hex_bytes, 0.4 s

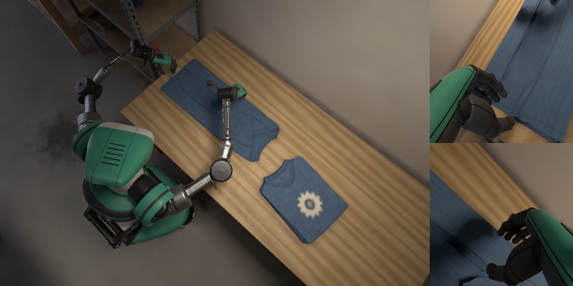R 96 1178 625, -1 100 -5, 57 5 82, 49, tips 15 16 124, 21 80 126, 4 81 125, -13 81 122, -27 83 109. L -247 1178 782, 5 100 -2, -99 4 -16, 30, tips 15 -24 125, 21 -69 125, 4 -70 126, -13 -70 122, -28 -72 109. Base. Camera 2077, 0 95 31, 100 0 0

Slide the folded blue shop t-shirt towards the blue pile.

8957E88048147E949E8838027C48018007FC8008017E28008007EC8008007D980084D87C7FD82681DA1AAF9800800800800800800800800800800800800800800800800800800
